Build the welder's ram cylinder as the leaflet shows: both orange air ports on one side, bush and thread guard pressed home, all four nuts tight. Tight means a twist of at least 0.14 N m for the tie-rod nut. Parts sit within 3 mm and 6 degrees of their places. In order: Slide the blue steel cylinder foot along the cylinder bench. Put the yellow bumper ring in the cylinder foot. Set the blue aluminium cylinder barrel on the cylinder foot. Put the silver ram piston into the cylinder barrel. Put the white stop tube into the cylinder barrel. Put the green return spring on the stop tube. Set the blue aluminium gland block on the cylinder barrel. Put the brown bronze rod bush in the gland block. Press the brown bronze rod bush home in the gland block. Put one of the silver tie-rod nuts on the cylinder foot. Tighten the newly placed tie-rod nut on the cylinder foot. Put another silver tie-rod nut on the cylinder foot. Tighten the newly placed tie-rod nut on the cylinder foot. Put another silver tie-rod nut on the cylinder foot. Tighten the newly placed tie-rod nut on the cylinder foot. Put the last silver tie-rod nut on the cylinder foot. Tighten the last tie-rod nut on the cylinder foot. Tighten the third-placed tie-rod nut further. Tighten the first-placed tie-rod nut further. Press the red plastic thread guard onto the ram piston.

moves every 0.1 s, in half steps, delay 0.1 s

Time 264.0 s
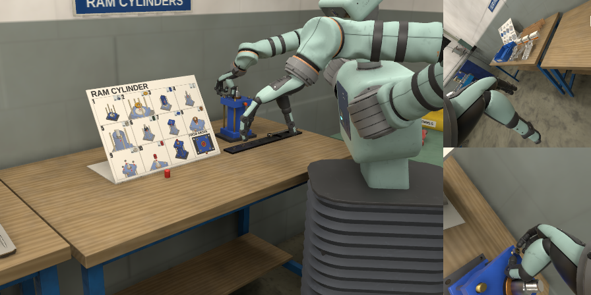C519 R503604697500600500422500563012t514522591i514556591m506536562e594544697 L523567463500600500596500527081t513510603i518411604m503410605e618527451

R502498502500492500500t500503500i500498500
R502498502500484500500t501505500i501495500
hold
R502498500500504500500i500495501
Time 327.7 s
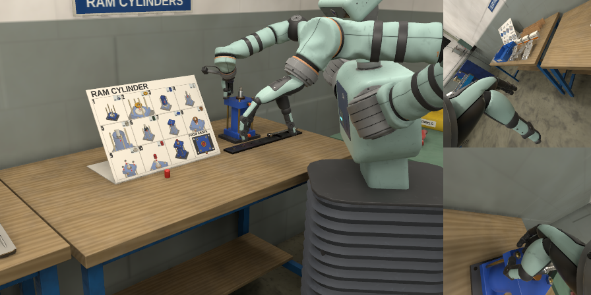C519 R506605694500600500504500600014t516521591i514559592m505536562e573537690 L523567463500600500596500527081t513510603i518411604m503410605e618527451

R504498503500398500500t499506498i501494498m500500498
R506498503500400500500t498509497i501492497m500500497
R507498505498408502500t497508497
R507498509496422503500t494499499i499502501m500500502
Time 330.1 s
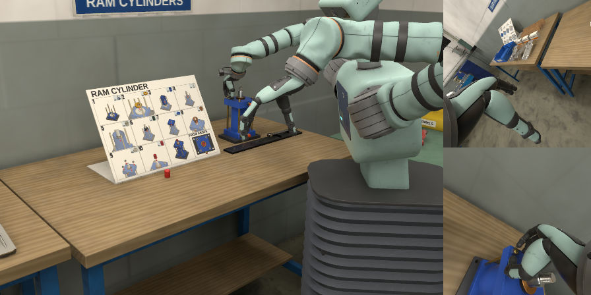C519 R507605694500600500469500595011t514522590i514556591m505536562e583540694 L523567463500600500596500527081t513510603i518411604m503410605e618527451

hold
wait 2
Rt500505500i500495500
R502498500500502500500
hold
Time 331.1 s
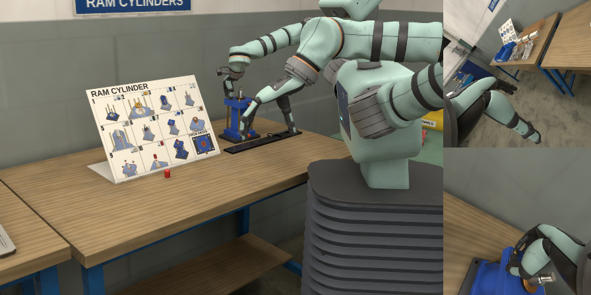C519 R507605694500600500486500599005t514526590i515551591m505536562e577538692 L523567463500600500596500527081t513510603i518411604m503410605e618527451

R500498498500586500500t502517491i503485490
R500496498500590500500t502515492i501487492m500500497
R500496498500590500500t503516492i499486493m500500497
R502496498500590500500i501487493
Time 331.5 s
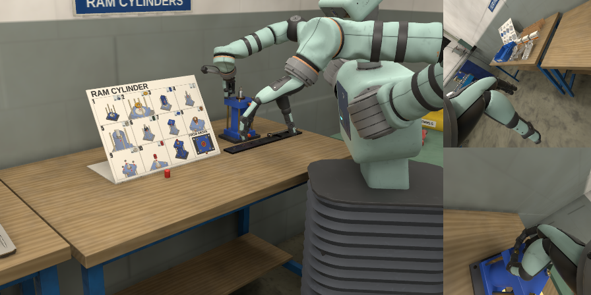C519 R507605694499600500549501587002t514528589i517549590m505536559e564537686 L523567463500600500596500527081t513510603i518411604m503410605e618527451

R502498498500590500500t503513493i502488493m500500497
R502498498502584500500t502511494i502490494
R502498498502570500500t501508496i502492496m500500497
R502498500500540500500t500507497i501494497
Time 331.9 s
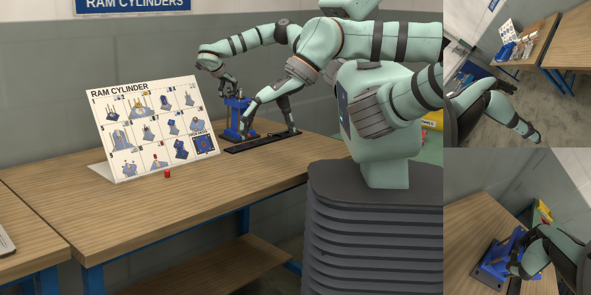C519 R507605693500600500592500540002t516528590i515549591m505536555e555541682 L523567463500600500596500527081t513510603i518411604m503410605e618527451

R502498500500514500500t500505497i501495497m500501498
R502498500500502500500t500504498i500496498
Rt500503498
Rt500502499i500498499
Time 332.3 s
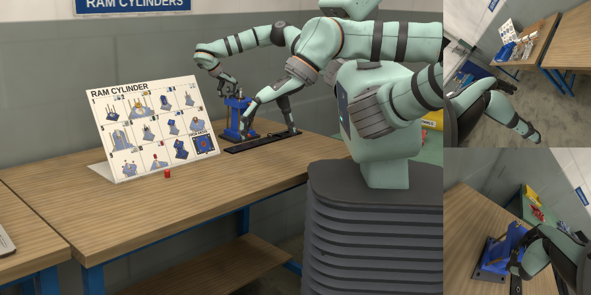C519 R507605693500600500596500528003t515527590i515549591m505537553e555541682 L523567463500600500596500527081t513510603i518411604m503410605e618527451

Rt500501500i500499500
R502498500500492500500t500499500i500501500
R502498500500464500500i500501500
R502498502500432500500t500498500i500502500
R502496502500412500500t500497500i500502500
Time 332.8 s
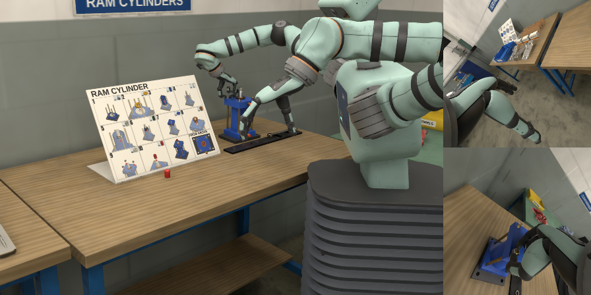C519 R507605693500600500589500546005t515526590i515551591m505537553e557539683 L523567463500600500596500527081t513510603i518411604m503410605e618527451

R504496501500402500500t500495500i500504500
R504498501500398500500
R502498502500398500500t499499500i499503500m500499504
R502496502498398500500m500500505
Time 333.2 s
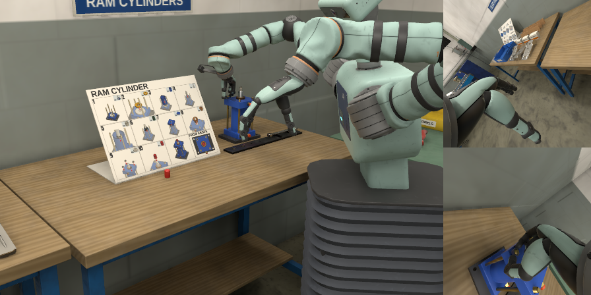C519 R507605694500600500532500595011t515522590i515554591m505537553e570537689 L523567463500600500596500527081t513510603i518411604m503410605e618527451

R502496502498400500500i499501500m500500505
R500498502498400502500m500500505
R500498502498400502500m500500504
R502498502500406502500m500500503
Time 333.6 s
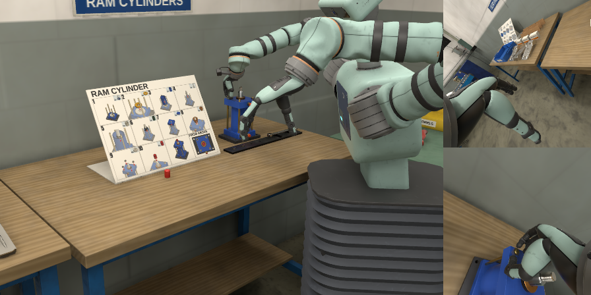C519 R507605694500600500456501590011t514523590i514556591m505536560e588542696 L523567463500600500596500527081t513510603i518411604m503410605e618527451

R502498502500420502500m500500502
R500496502498454502500
hold
Ri500500501
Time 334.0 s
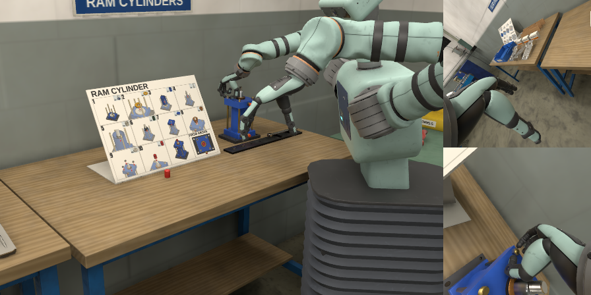C519 R507605694500600500419499559011t514523590i514556591m505536562e597545697 L523567463500600500596500527081t513510603i518411604m503410605e618527451

hold
hold
R504496501500500500500
R504498499500506500500t500504501i500494500
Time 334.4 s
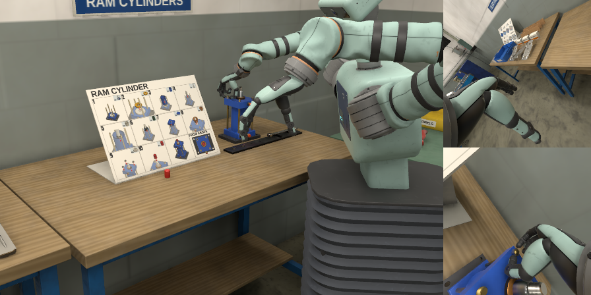C519 R507605694500600500420500559011t514523590i514556592m505536562e597545697 L523567463500600500596500527081t513510603i518411604m503410605e618527451

R504498499500516500500
R502498498500522500500t500504500
R502498498500526500500i500499499
R502498500500520500500t501500500
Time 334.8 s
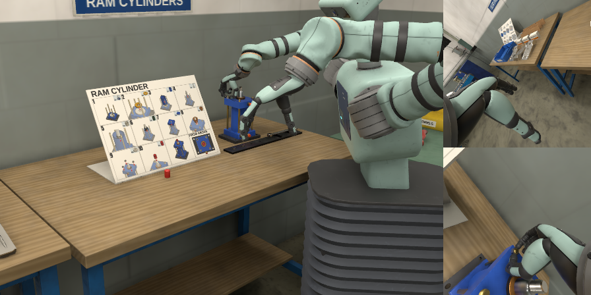C519 R507605694500600500428500569005t514526591i515552593m505536562e594544697 L523567463500600500596500527081t513510603i518411604m503410605e618527451

R502496498500510500500t500501499i501494497m500500499
R502496498500520500500t501501499m500500498
R504496499500548500500t500503498i501493497e458480489
R504496497500574498500t501504498i502492497m500500498
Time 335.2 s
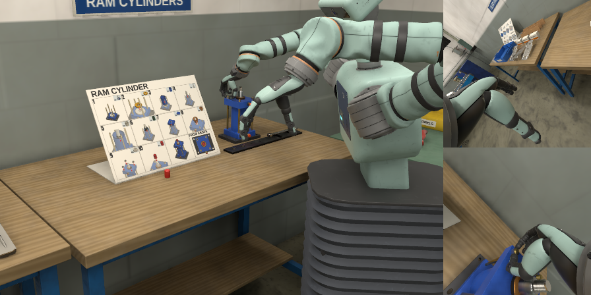C519 R507605694500600499441500581005t514526590i515552592m505536561e590542696 L523567463500600500596500527081t513510603i518411604m503410605e618527451

R503496496500588500500m500500498
R503498496502592500500t502506498i502491496m500500498
R505498495502594498500i501490495m500500498
R507498495500596498500t502507497i500489494m500500498
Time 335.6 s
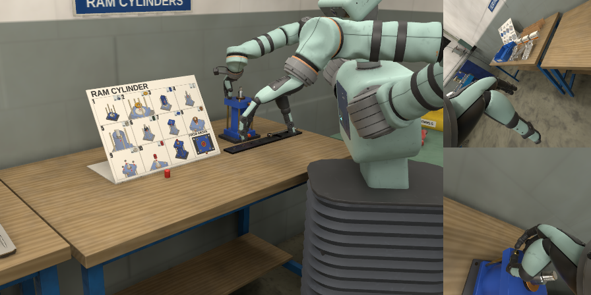C519 R506605694499600500502500600006t514526590i517553593m505536559e573537690 L523567463500600500596500527081t513510603i518411604m503410605e618527451

R509498495500596500500t502508497
R511496492500596500500i500489495m500501498
R509494491502596500500t500507497i501492496
R505496493502590500500t499505498i501496500m500500498
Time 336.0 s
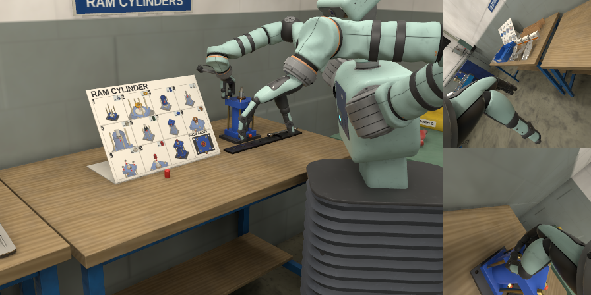C519 R507605694500600500568501573000t517530589i516543588m505537556e560538684 L523567463500600500596500527081t513510603i518411604m503410605e619527452

R503496494500582500500t498500501i500501502m500500498
R501498494500560500500i499504503
R501498494500528500500i498505503
Ri499505502m500500502
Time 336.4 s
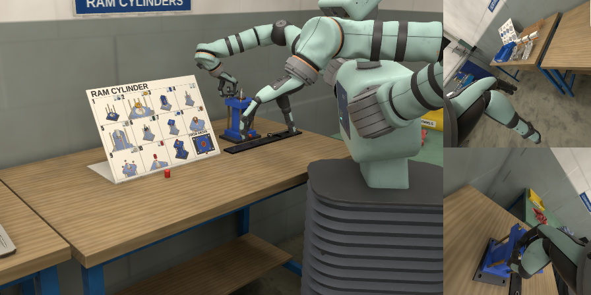C519 R507605694500600500596500529000t516531589i517544589m505537554e555541682 L523567463500600500596500527081t513510603i518411604m503410605e619527451

Rt499499501i500500502m500500503
Rm500500504
Rt499498501m500500503
Ri499501502
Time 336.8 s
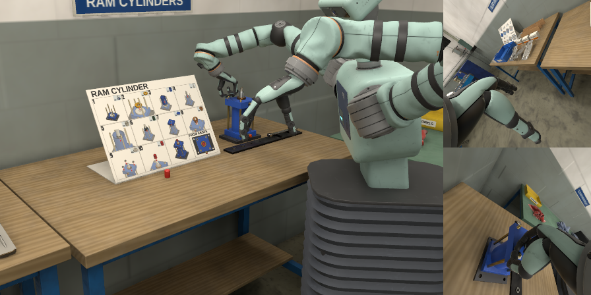C519 R507605694500600500596500528000t516531590i516544590m505537557e555541682 L523567463500600500596500527081t513510603i518411604m503410605e618527451

Rt499496501i499506502m500500503
R501500494500480500500t498493502i498510502m500500502
R501500496500446500500t499493501i498511502m500500502
R504498497500420500500i498510501m500500502
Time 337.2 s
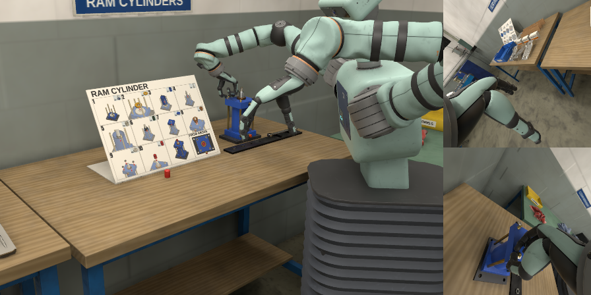C519 R507605694500600500592500540004t515527590i515550591m505537560e556540682 L523567463500600500596500527081t513510603i518411604m503410605e618527451

R504498499500406500500t499496500
R504498501500398500500i499504501
R503498504500398500500i500501501m500500501
R503498504500398502500i500499500
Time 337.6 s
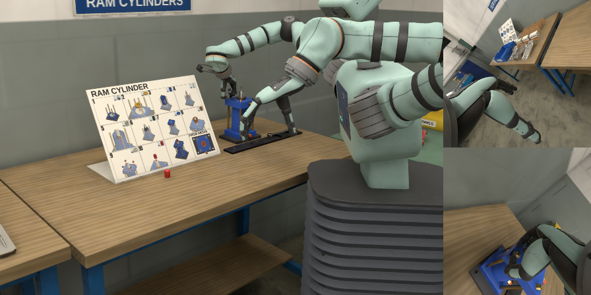C519 R507605693500600500541500591012t514522590i514558592m505537562e568537688 L523567463500600500596500527081t513510603i518411604m503410605e618527451

R502498502498398502500
R502498502498398500500t500501500
R502498502500398500500
R502498502500404500500
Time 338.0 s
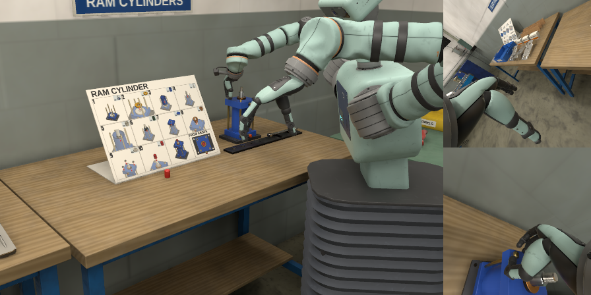C519 R507605694501600500465500593012t514522590i514557591m505537562e586541695 L523567463500600500596500527081t513510603i518411604m503410605e618527451

R501498504498412500500t500501500
R501498504498436502500
R503496504498470502500t500501500
hold
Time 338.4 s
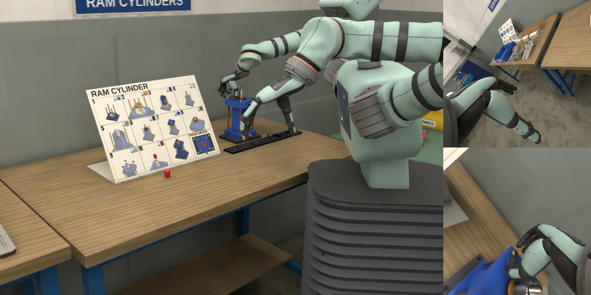C519 R507605694500600500420500560012t515522591i514557591m505537562e597545697 L523567463500600500596500527081t513510603i518411604m503410605e618527451

hold
hold
hold
hold
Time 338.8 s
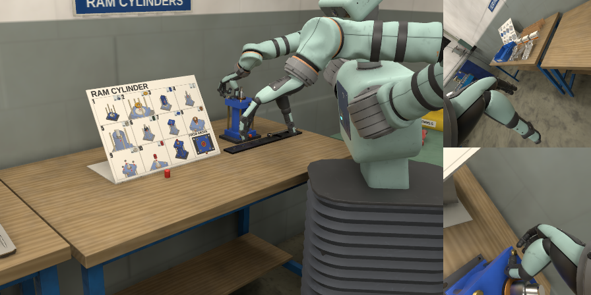C519 R507605694500600500419500559012t515522591i514557591m505537562e597545697 L523567463500600500596500527081t513510603i518411604m503410605e618527451

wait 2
R505498495500490500500i501495500
R509498491500478500500t499500500
R507498495500476500500t500499500
R506498499500478502500t499500500i500499499
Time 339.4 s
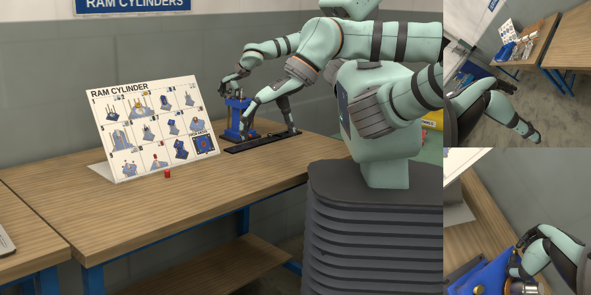C519 R507605693501600500414501551007t515525590i515553592m505537562e599545697 L523567463500600500596500527081t513510603i518411604m503410605e618527451

R506498501500486502500t500507498i501493497m500500498
R504500501498502500500t500514494i503487493m500500497
R504500501498532500500t500518490i503483489
R504498499500560500500t500514492i501485490m500500497
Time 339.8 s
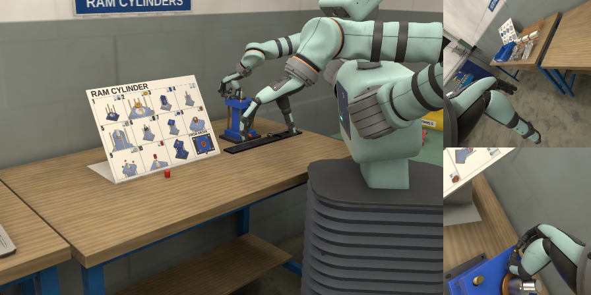C519 R508605693501600499413501549002t516529589i520550591m505537560e599545697 L523567463500600500596500527081t513510603i518411604m503410605e618527451

R502498500502580500500t501515492i497485490m500500497
R504498499502590500500t501513493i500485491e427472485
R504500501500592500500t501513494i501486492m500500497
R504500501500594500500t501511495i501487493
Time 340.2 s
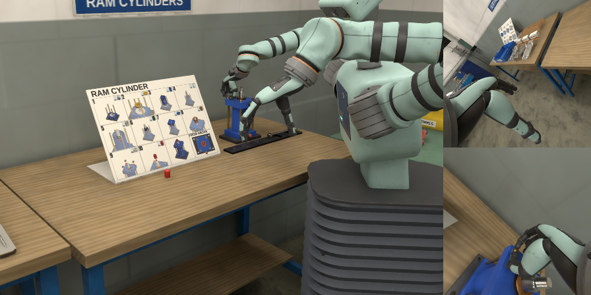C519 R508605692500600499456501590002t516529589i516551591m505537557e585540695 L523567463500600500596500527081t513510603i518411604m503410605e618527451

R504500501500594500500t500509495i501490494m500500498
R502500502502594500500t500508496i500491495m500500498
R502502500502594500500t500507497i498493496m500500498
R504500499500594500500t500506497i500495497m500501498
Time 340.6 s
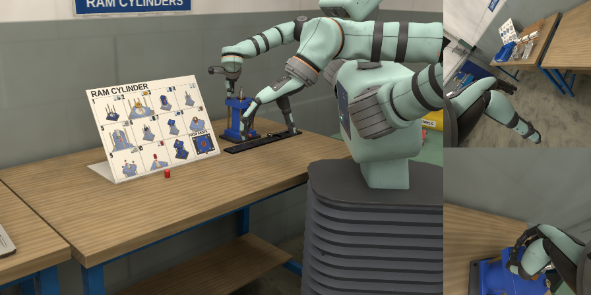C519 R508605692499600500526500596003t516528589i516549591m505537554e569537688 L523567463500600500596500527081t513510603i518411604m503410605e618527451

R504500501500594500500
R502502502500592500500
R502502502500586500500t502507497i501496498
R502502502498574500500t503508497i501495498
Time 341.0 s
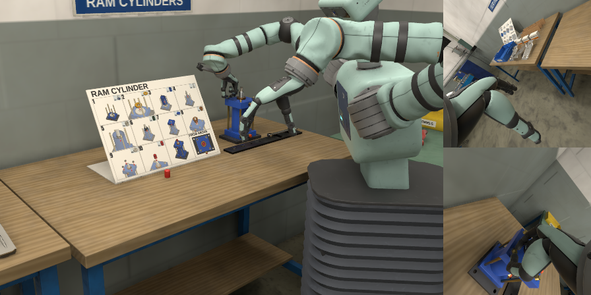C519 R508605692499600501583500556004t513527590i515549590m505538553e558540684 L523567463500600500596500527081t513510603i518411604m503410605e618527451

R501500504498544500500t504509496
hold
hold
Rt504508497
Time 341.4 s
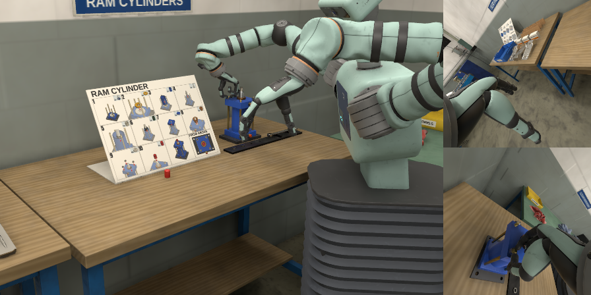C519 R508605691500600500595500532003t514527589i516549590m505538553e556541683 L523567463500600500596500527081t513510603i518411604m503410605e618527451

Rt503506498i500497499
Rt501502499i500499499
R503502506500498500500t500499500i500501500
Rt500498500
R503498506500500500500t500498500i500502500
R503486504t500497500i499503500
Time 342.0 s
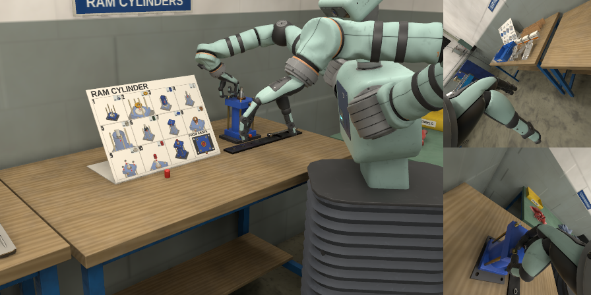C519 R508605692500600501595500532006t513525589i515550590m505538553e556541683 L523567463500600500596500527081t513510603i518411604m503410605e618527451

R502472502t500495501i499504500
R502456500t500497501i499505501m500499503
R503444496t501499501m500500505
R510436483500492500500i499503501m500500505
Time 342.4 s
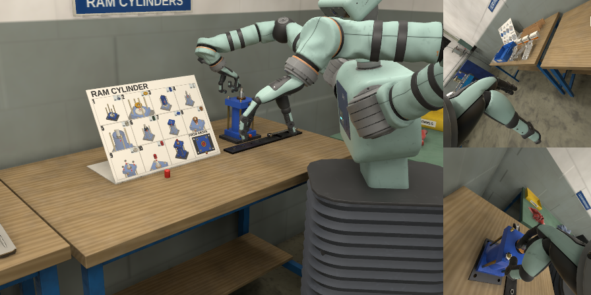C519 R508596692499600500595500533011t513522590i515555591m505537555e557536681 L523567463500600500596500527081t513510603i518411604m503410605e618527451

R517436463500482500500m500500505
R531460429500464498500m500499504
R542488402500448498500m500499504
R547512393498438498500
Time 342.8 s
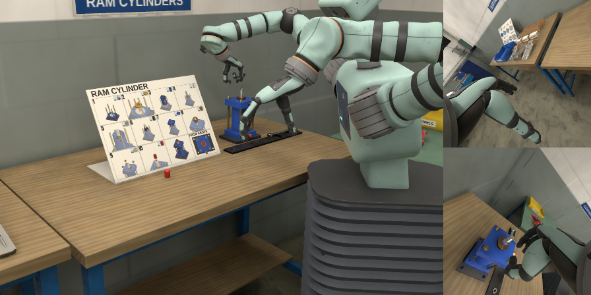C519 R514588677499600501583500556011t514522590i514556591m505536561e564529681 L523567463500600500596500527081t513510603i518411604m503410605e618527451

R543534400498432498500
R533566425498430498500
R520596453498430500500
R511612476498434500500
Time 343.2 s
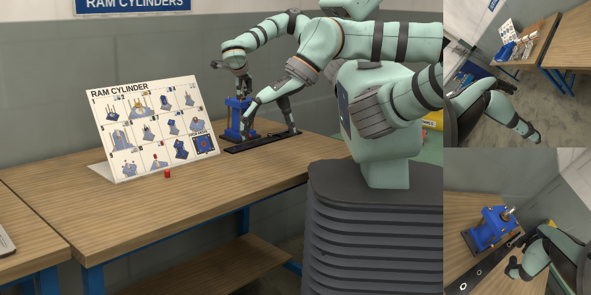C519 R521602661500600501543499590011t514522590i514556591m505536562e563532683 L523567463500600500596500527081t513510603i518411604m503410605e618527451

R505616493498440498500
R504606499496448501500
R504592499496456501500
R504568497498468500500
